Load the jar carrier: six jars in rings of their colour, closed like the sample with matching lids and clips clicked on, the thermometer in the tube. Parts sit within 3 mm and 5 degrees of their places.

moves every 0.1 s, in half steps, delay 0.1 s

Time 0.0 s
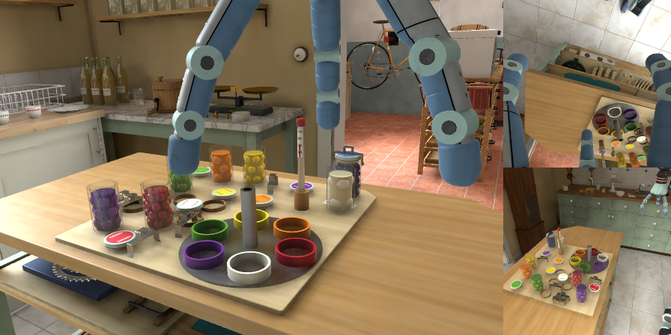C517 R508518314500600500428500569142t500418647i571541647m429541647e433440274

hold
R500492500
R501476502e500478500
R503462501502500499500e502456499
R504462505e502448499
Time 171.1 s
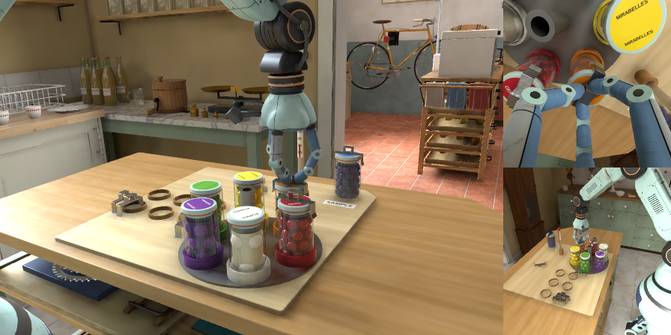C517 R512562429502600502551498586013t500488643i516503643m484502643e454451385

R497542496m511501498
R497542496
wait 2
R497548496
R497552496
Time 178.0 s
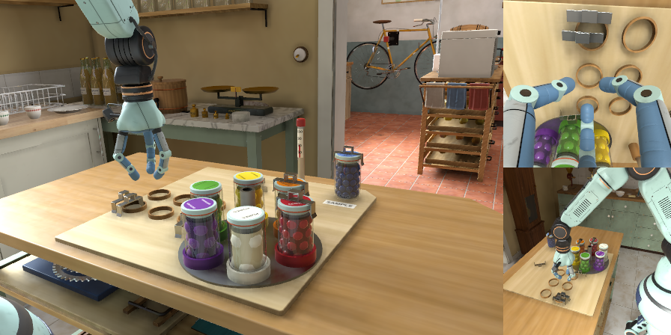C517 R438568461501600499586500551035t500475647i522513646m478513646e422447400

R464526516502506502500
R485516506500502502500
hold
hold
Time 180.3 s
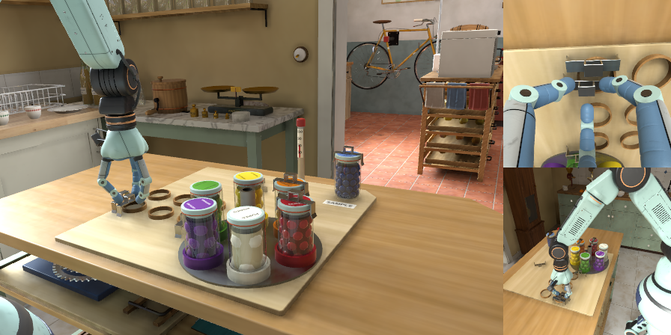C517 R429582465500600500589500545035t500475647i522513646m478513646e420454409

hold
Rt500506500i495497500m505497500
Rt500512500i490494500m510494500
Ri490494500m510494500
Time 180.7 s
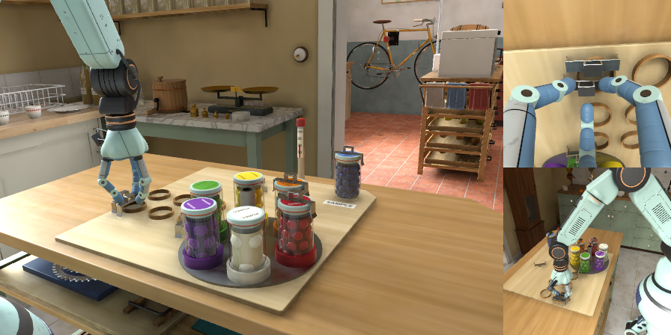C517 R429582465500600500590500544030t500477647i520512647m480512647e420454409

Rt500504498i496498498m504498498
Rt500505496i493495495m505497496
Rt500508494i489492492m508496494
Rt500508496m507496496
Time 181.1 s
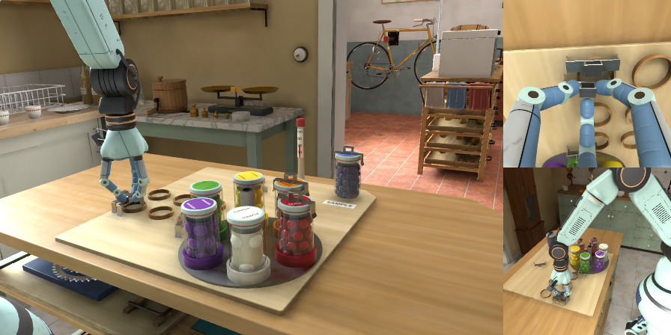C517 R429582465500600500590500544017t500482646i515510646m488507644e420454409

Rt500509497
Ri491491495
hold
hold
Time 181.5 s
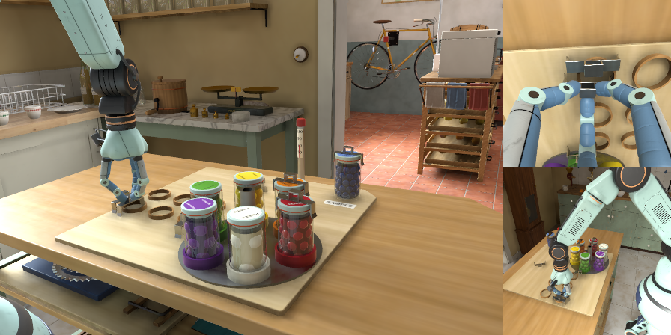C517 R429582465500600500590500544014t500483646i515510646m492505642e420454409

R500490500t500505498i494492497m499500501
R502478498500498500500i495492497
R509464491500494500500
R519454481500486500500
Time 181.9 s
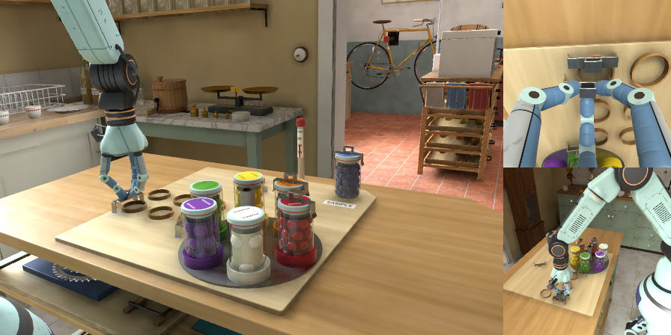C517 R429579464500600500589500545015t500483646i515510646m491505643e420452407

R537452462500474498500
R554456445500462498500
R568454431500452500500t500507497i493491496m502499499
R574452426498448500500i492490494m503498498
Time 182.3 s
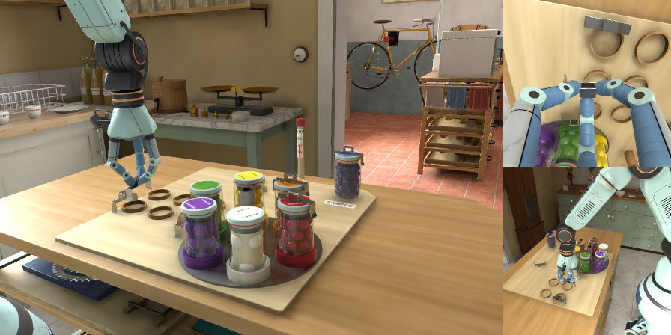C517 R439568455500600501576499565015t500483646i515510646m491505643e422445397

R575454424498446498500t500508496i491489494m504498498
R577454422500444498500
R575456422498446500500t500509496
R577456422498444498500m502499499
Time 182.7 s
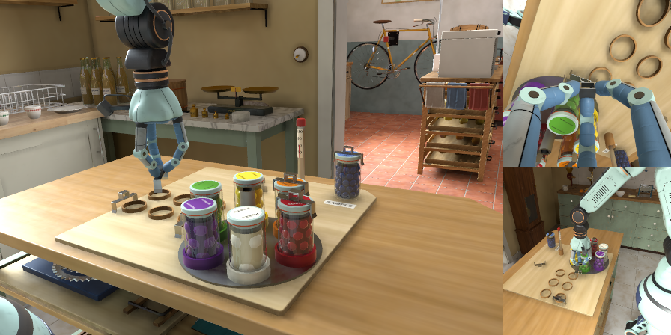C517 R455558437500600501544499590013t500483646i515510646m492504642e425438382

R577458424498444498500
R577460424498446498500
R577466424498446498500
R577470422498446498500
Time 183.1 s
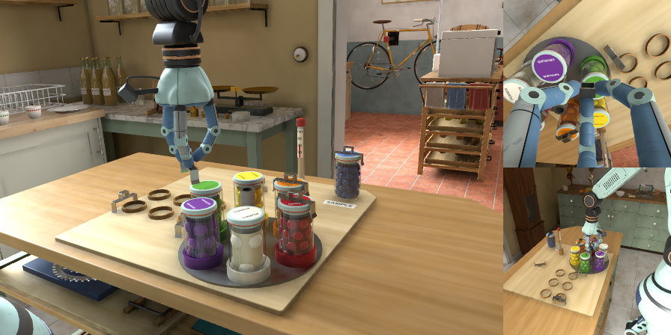C517 R472549420500600501504499600013t500483646i515510646m492504642e425434370

R575480424498446498500
R572492428498448498500i492489495
R563510438498456498500
R551526450498464498500
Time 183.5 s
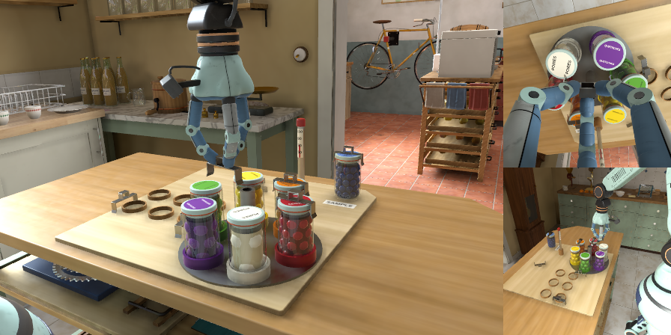C517 R489546403500600501461499592014t500483646i516509646m492504642e429433365

R532538469498476498500
R514538488500490498500
R505524495
hold
